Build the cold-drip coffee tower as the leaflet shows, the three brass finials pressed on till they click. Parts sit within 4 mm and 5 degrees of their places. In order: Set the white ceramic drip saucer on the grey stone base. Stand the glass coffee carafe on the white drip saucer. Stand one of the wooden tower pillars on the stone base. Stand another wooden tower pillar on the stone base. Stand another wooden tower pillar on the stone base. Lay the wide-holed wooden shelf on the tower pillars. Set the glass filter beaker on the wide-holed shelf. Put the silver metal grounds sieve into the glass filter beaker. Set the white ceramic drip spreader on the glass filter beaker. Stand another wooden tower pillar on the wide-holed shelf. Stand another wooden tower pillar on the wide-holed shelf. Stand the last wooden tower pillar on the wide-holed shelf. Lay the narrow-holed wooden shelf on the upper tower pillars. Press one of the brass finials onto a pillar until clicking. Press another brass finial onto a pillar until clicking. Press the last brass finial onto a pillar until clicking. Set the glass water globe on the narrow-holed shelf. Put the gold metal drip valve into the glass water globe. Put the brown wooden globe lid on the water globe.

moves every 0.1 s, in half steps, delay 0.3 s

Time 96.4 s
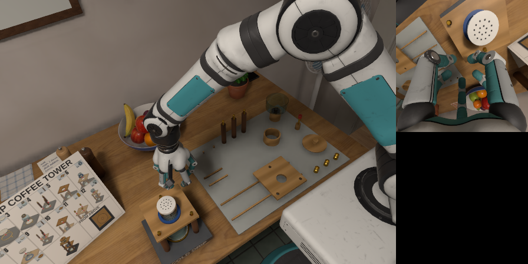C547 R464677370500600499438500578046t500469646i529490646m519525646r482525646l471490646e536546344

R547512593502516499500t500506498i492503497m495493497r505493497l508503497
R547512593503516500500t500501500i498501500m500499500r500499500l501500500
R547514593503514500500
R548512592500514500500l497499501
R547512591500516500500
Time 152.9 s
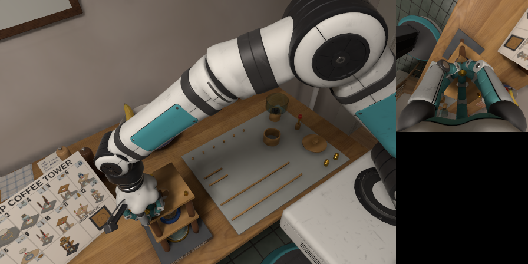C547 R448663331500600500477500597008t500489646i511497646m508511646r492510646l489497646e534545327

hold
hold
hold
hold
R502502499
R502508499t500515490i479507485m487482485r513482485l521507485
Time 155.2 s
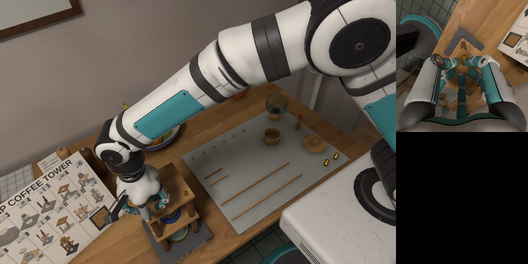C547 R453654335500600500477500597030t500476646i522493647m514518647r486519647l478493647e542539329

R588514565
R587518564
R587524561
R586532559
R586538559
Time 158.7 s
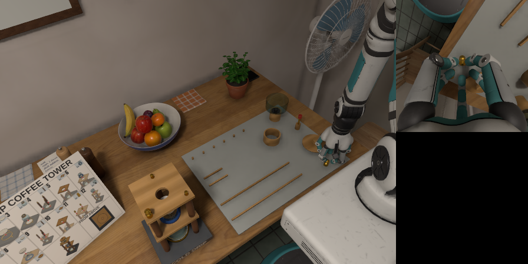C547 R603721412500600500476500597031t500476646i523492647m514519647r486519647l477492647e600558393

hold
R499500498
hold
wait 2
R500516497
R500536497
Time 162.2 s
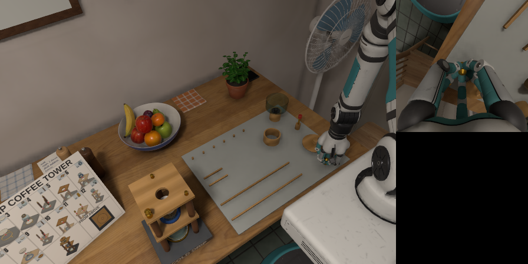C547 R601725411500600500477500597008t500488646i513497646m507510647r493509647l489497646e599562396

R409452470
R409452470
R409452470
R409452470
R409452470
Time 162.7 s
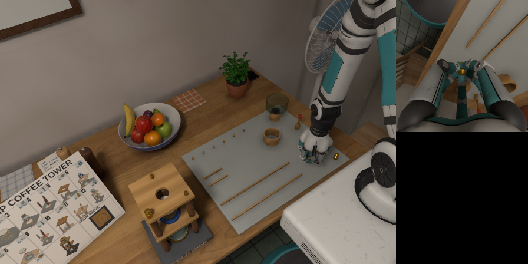C547 R579712404501600500477500597008t500488646i513497646m507510647r493509647l489497646e581549385

R409452470
R409452470
R409450470
R411450472
R411452472
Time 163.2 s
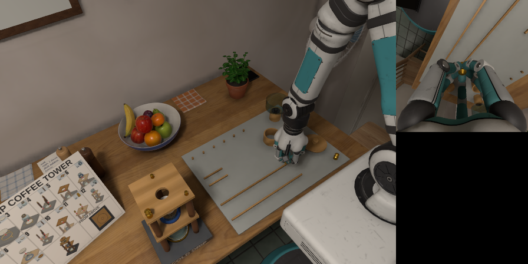C547 R554699396501600500477500597008t500488646i513497646m507510647r493509647l489497646e568540368

R409452473
R411452472
R409450473
R411452472
R411452472
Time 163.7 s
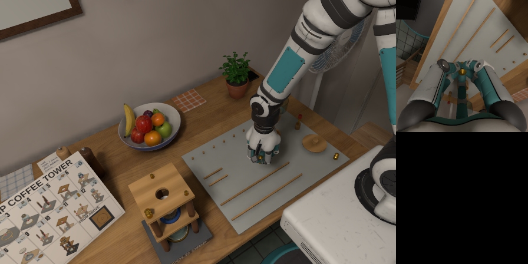C547 R529686388501600501477500597008t500488646i513497646m507510647r493509647l489497646e563534353

R411450472
R411450472
R411452472
R411452472
R411452472m483475477r518476478l526509480
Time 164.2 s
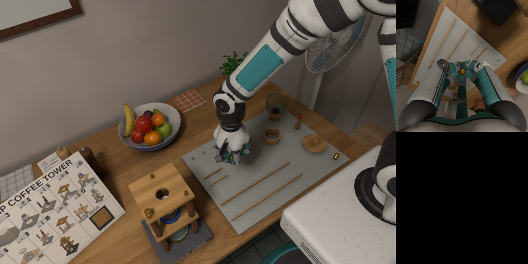C547 R504673381501600500477500597008t500488646i513497646m507510647r493509647l489497646e559533344

R411454472
R409456470
R407464470
R405474468
R407480470
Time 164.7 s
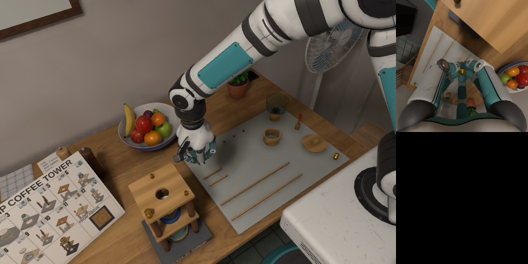C547 R479661373501600500477500597008t500488646i513497646m507510646r494509647l489497646e553535341

R411482472
R427486476
R449490482
R477494490
hold
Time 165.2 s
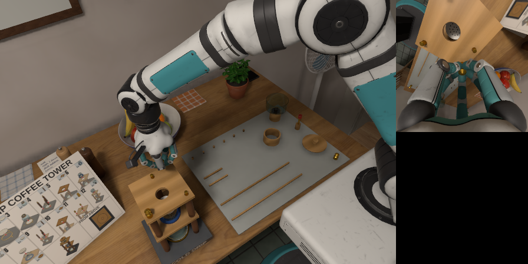C547 R451654364501600500477500597008t500488646i513497646m507510646r494509647l489497646e537544339

hold
hold
hold
R502498499
hold
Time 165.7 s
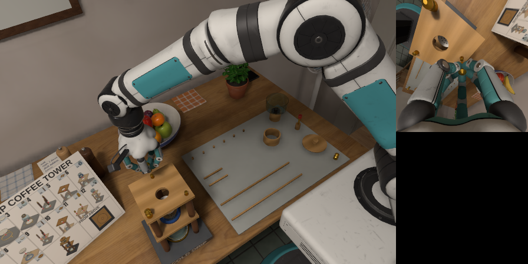C547 R446653362500600500477500597008t500488646i513497646m507510646r494509647l489497646e535545339

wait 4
R503512500
R504528499
R504530499
R503522500t501519488m484474477
R503516500
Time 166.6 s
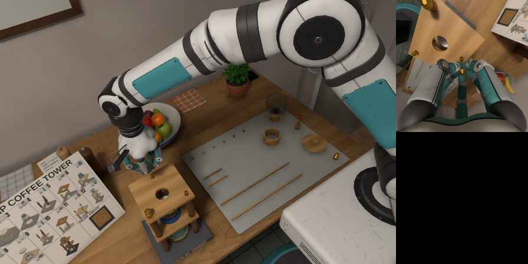C547 R446654362500600500477500597008t500488646i513497646m507510646r494509647l489497646e534546339

R504518499
R504520499
R502520499
R503520500
R504526499
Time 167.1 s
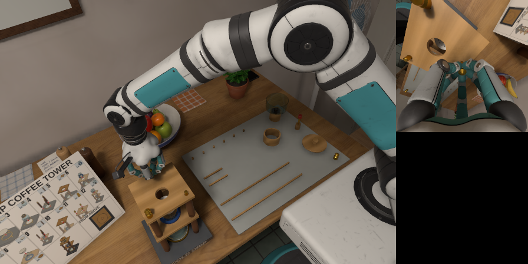C547 R446661362500600500477500597008t500488646i513496646m508510646r494509647l489497646e532548340

R504516499t500521486m482476478l527508479
R504506499
R504498499
R504492499
R504488499
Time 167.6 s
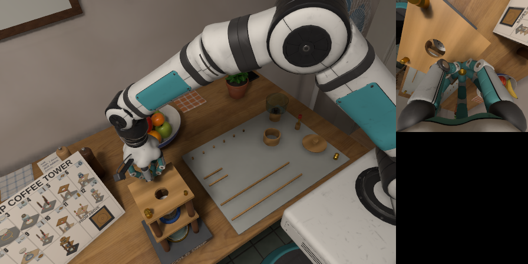C547 R446663362499600500477500597007t500488646i513496646m508510646r494509646l489497646e531549340

R504486499
hold
hold
hold
hold
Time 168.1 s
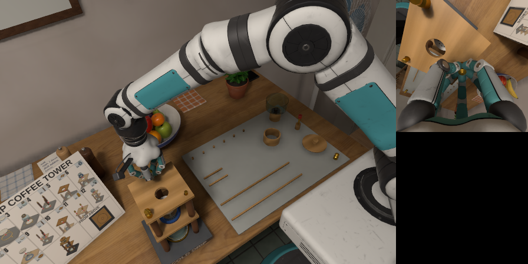C547 R446662362500600500477500597007t500488646i513496646m507510646r494509646l489497646e532548340

hold
R503502500
R503508500t500516490i478507485m486481485r514481484l521507485
Rt500506497i492502496m495493496r505493496l507503496
Rt500499500i501500500m500500499r499500500l500499500
Rm500500499l499500500
Rt500500499m500500499r500500499l500500499
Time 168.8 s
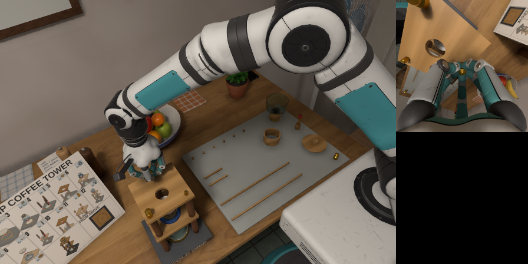C547 R446663362500600500477500597008t500487646i513496647m508510647r493509647l489497646e532548340

Rt500500499i500500499m500500499r500501499l500500499
Rt500497499i502499499m501502499r499502499l498499499
Rt500493500i506498500m504505500r495507500l494498500
Rt500493500i507497500m504506500r495508500l492497500
Rt500496501i504498501m503504501r496505501l495498501
R504494499t500500501i501499500r499501500
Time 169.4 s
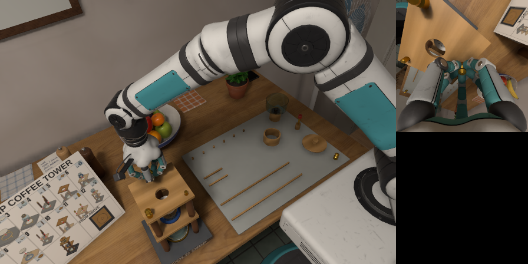C547 R446663362500600500477500597014t500484646i516495646m509512646r492512646l486496646e532548340

R504478499t500501500i499500500
R508462501t500498500i501500500m501502500r499501500l498499500
R533456509i502499500r498502500l497499500
R561462518t500497500m501502500
R582488526
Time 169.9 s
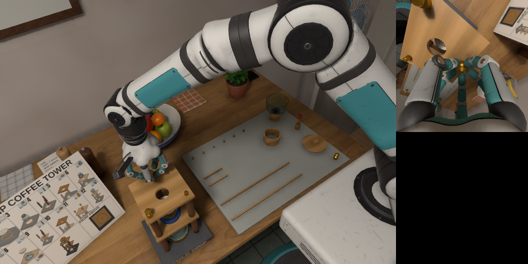C547 R446660362500600500477500597026t500479647i520493647m513517647r488517646l480493647e532548340

R596516531i501500500
R600530532
R600532532
R600534532
R602536531
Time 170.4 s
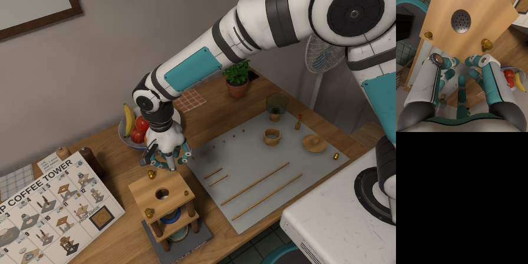C547 R468658370500600500477500597032t500476647i523493647m514519647r486519647l477492647e547538341

R600536532
R599536531
R599536531
R599536531
R599536531
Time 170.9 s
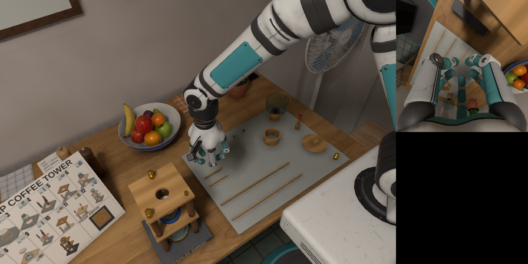C547 R492667378500600500477500597032t500476647i523493647m514519647r486519647l477492647e556534343

R600538532
R600538532
R599536531
R599536531
R599536531
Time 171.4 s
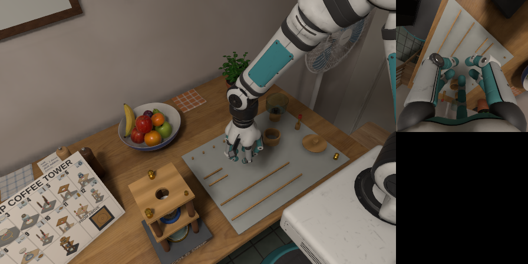C547 R518678387500600499477500597032t500476647i523493647m514519647r486519647l477492647e563533347

R599538531
R600538532
R600538532
R599536534
R599536531
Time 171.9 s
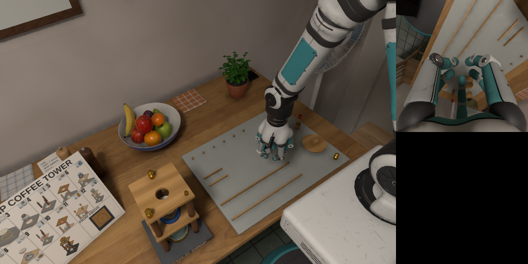C547 R544688395500600499477500597032t500476647i523493647m514519647r486519647l477492647e568534356

R599538531
R600538532
R599538534
R599536534
R599538534
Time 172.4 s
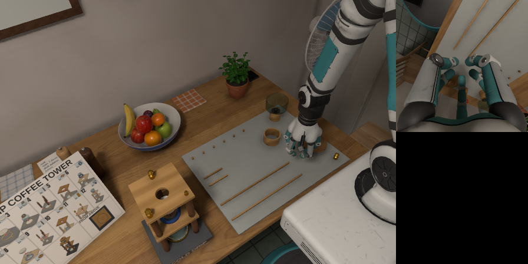C547 R571699404499600499476500597032t500476647i523493647m514519647r486519647l477492647e577539371

R599538534
R599538534
R597540532
R588542530
R563544521
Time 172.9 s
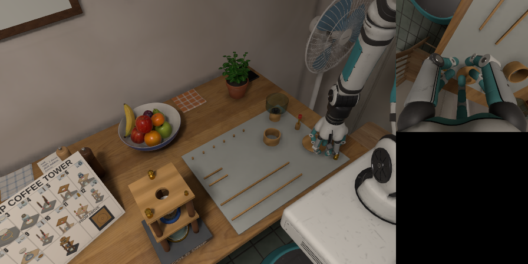C547 R597709413499600499476500597032t500476647i523493647m514519647r486519647l477492647e593548384

R536542512
R514526504
hold
hold
hold
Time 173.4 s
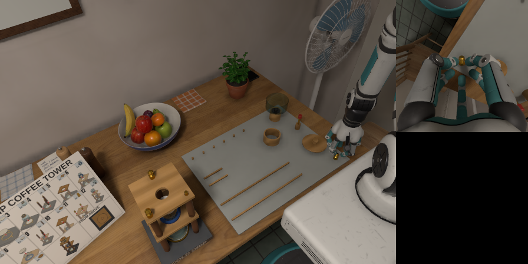C547 R614721419500600500477500597032t500476647i523493647m514519647r486519647l477492647e607559392

R500518500
R500536500
R500538500
R500530497
R500516497
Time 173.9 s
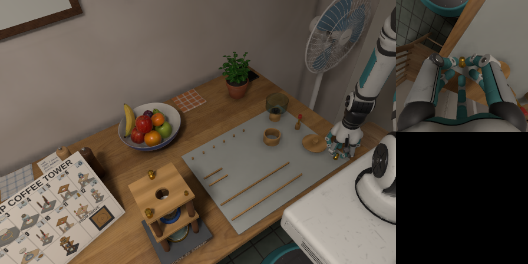C547 R614725419500600500477500597032t500476647i523493647m514519647r486519647l477492647e608564395

hold
hold
Rt500502500i498501500m499498500r501499500l502501500
Rt500505500i495502500m497496500r503496500l505502500
Rt500505500m497496500
Rt500505500i495501500m497495500r503496500l505502500
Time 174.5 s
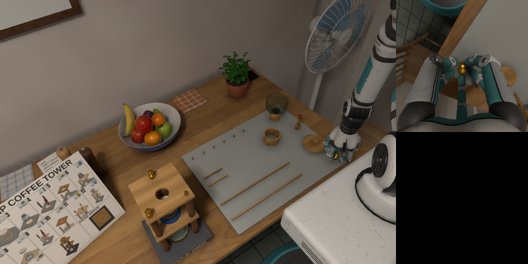C547 R614729419500600500477500597032t500476647i523493647m514519647r486519647l477492647e608567398

Rt500505500i495501500m497495500r503496500l505502500
Rt500505500i495502500m497495500r503496500l505502500
Rt500505500i495502500m496495500r503496500l506502500
Rt500505500i494502500m496495500r504496500l506502500
Rt500500499i499500500m499499499r504496500l504501500
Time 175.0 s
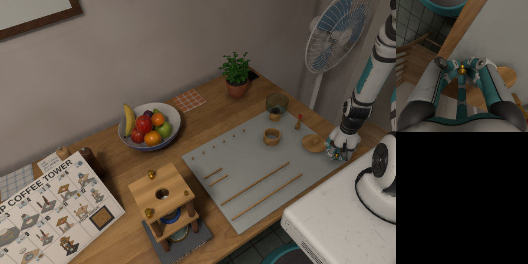C547 R614729419500600500477500597017t500484647i516495647m510513647r490514647l484495647e608567398

Rt500505497i493502496m495493495r504495496l507502496
Rt500513492i482506488m488484487r510486488l518505488
Rt500520488i473509480m483477480r515479481l526508480
Rt500516491i478507485m486481485r512483486l521507485
Ri479507486r511484487
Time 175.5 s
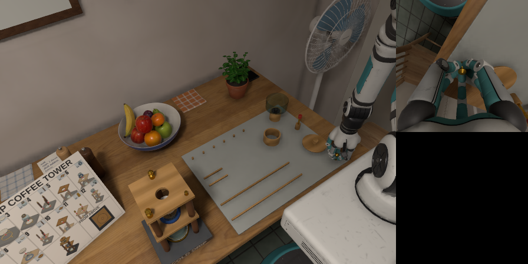C547 R614729419500600500477500597011t500486647i513495647m508511647r492511647l488496648e608567398

hold
hold
R491480495
R477458490
R451448483
R426448472
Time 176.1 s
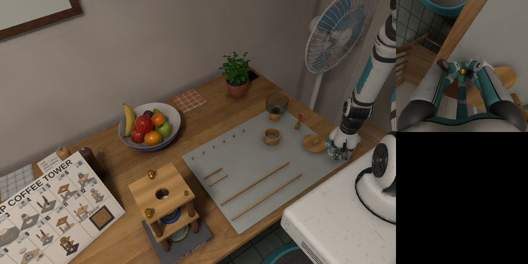C547 R614729419500600500477500597009t500488646i512496647m508510647r493510646l489497647e608567398

R410450467
R407452467t500516490i476508484m485479483r513481485l523507484
R406454465t500518488i474508481m484477480r514479482l526508481
R404454464t500520486i472509478m482475477r516477479l528508478
R406454463t500520487m482475478
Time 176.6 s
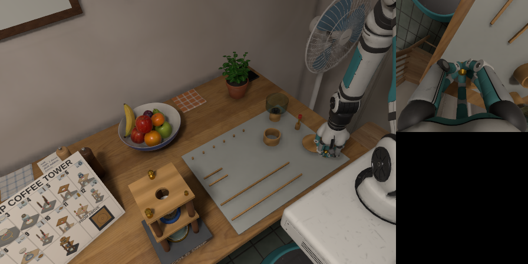C547 R596716413501600500477500597009t500488646i512496647m508510647r493510646l489497647e596555391

R406454463
R408454461m483475478
R408454461
R406454460
R408454458
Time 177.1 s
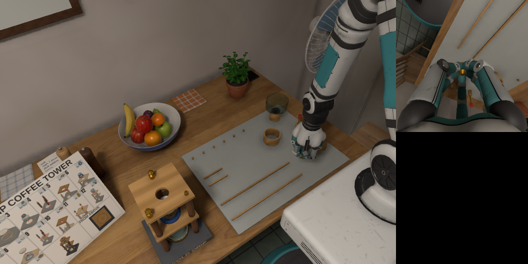C547 R571704403501600500477500597008t500488646i512496646m507510647r493510646l489497646e578544378

R409454457
R411454456
R410454454
R410454454
R411454453
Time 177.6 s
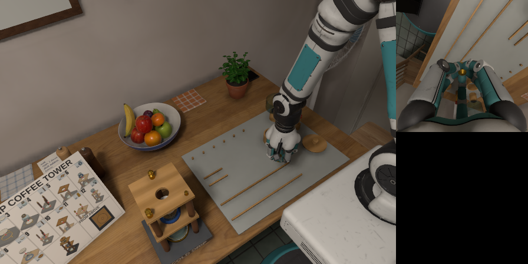C547 R546692392501600501477500597008t500488646i512496646m507510647r493510646l489497646e568536360

R413452452
R414452451
R415454448
R415454448
R415452448
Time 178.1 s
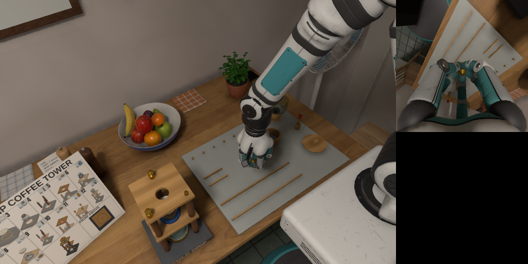C547 R522679379501600501477499597008t500488646i512496646m507510647r493510646l489497646e565531345

R415452445
R415454445
R417454444
R419454444
R421454443
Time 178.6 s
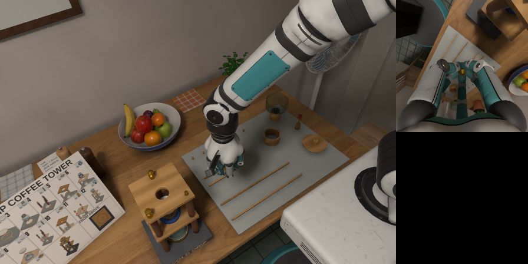C547 R498667365501600501477500597008t500488646i512496646m507510647r493510646l489497646e563530337

R423456446
R439464456
R458474470
R479484483
hold
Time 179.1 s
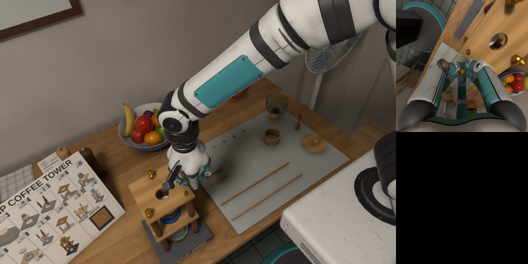C547 R476655350500600500477500597008t500488646i512496646m507510647r493510646l489497646e557532332

hold
hold
hold
Rm484474478
hold
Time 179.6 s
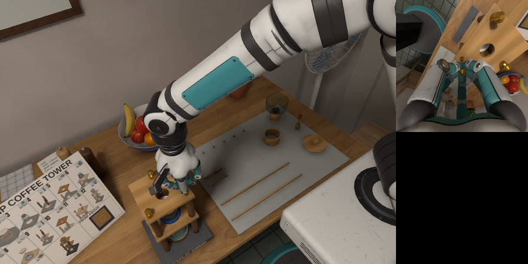C547 R472653347500600500477500597008t500488646i512496646m507510647r493510646l489497646e555533331

R506498501
hold
Rt501520487r515477479
hold
hold
hold
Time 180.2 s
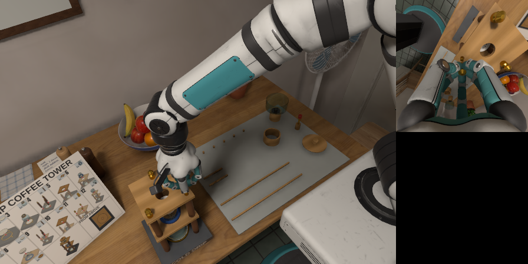C547 R473653347500600500477500597008t500488646i512496646m508510647r493510646l489497646e555532331

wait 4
R503514500
R503528500
R502530499
R502522499
R504518499
R504518499
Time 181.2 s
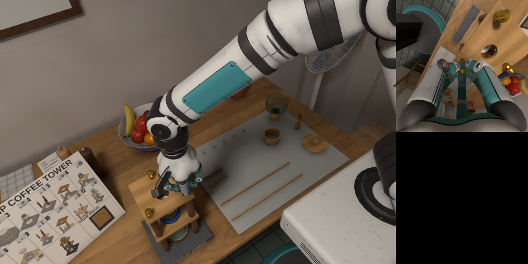C547 R473657347500600500477500597008t500488646i512496646m508510647r493510646l489497646e554533332

R503520500t501520487i472510478m484475479r514477480
R503520500
R503520500
R504524499
R504516499i472509479m482475478r516478480
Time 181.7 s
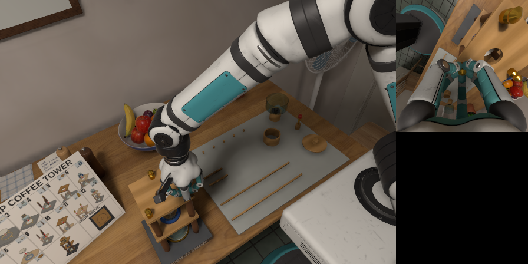C547 R472662347500600500477500597008t500488646i512496646m507510647r493510646l489497646e550535332

R504506499
R504498499
R506490501
R504486502
R503486500t500515491i479507486m486481485r512483487l521507486
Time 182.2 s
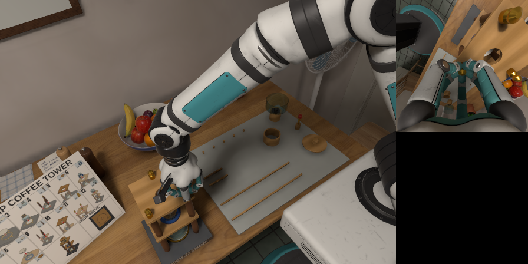C547 R472663346500600500477500597008t500488646i512496646m507510646r493510646l489497646e550535332

Ri478507485m486480484r512483486l521507485
Rt500517489i475508482m484478481r514480483l524507482
Rt500519487i473509479m482476478r516478480l527508479
Rt500520486i471509478m482475477r516477479l528508478
hold
Rt500520487
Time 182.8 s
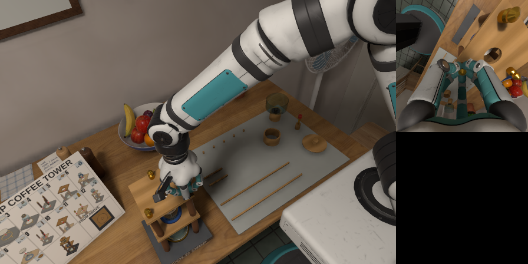C547 R472661347500600500477500597008t500488646i512496646m507510647r493510646l489497646e551535332

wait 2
R504502499
R504508499t500515490i478507484m486480484r513482485l521507485
R503506500t500505497i492503496m495493496r505494496l508502496
Rt500499500i501500500m500501500r500501500l500500499
Rl500500499
Rm500501499r500500499l500500499
Rt500500499i500500499m500500499r500500499l500500499
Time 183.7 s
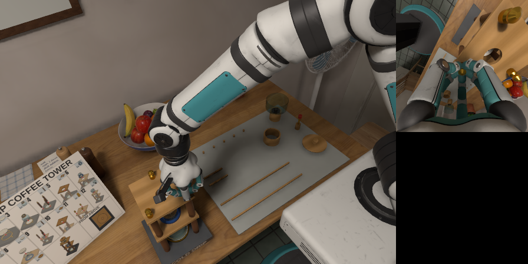C547 R472662347500600500477500597010t500487646i513496647m508510647r493510646l488496647e550535332

Rt500498499i502499499m502502499r499502499l498499499
Rt500493500i506498500m504505500r496505500l493498500
Rt500492500i507497500m505506500r495506500l493497500
Rt500496501i504498501m503504501r497503501l495498501
R504496499i501499500m501501500
R503478500l500500501
R507460505t500498500i502500500m501501500r499502500l498499500
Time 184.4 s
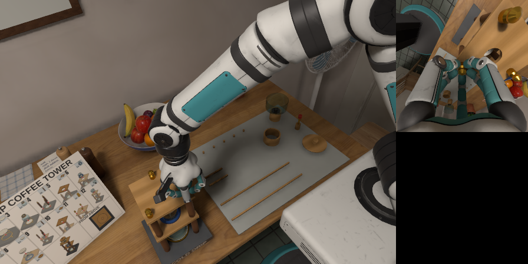C547 R473662347500600500477500597023t500480646i519494646m512516646r489515646l482494646e550535332

R523452528t500494500i505499500m503504500r497505500l495498500
R541458554t500491500i508498500m505507500r495507500l492497500
R556478576t500490500i510497500m506509500r494509500l490497500
R562502586t500489500i511496500m507510500r493510500l489497500
R563518591t500489500i512496500m507510500r493510500l488497500
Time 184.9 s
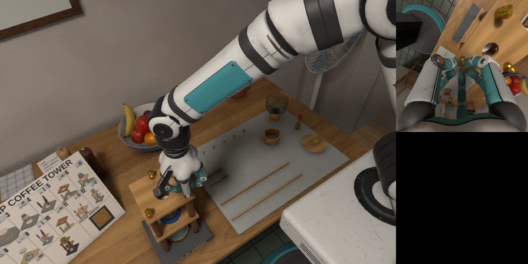C547 R474656349500600500477500597030t500477647i522493647m514518647r487518646l478493647e555533332

R564526590t500489500i512496500m507510500r493510500l488496500
R563530588t500489500i512496500m507509500r493510500l488496500
R563530588t500489500i511496500m507509500r493510500l489496500
R564530587t500489500i511496500m507509500r493509500l489496500
R566530588t500489500i511496500m507510500r493509500l489496500
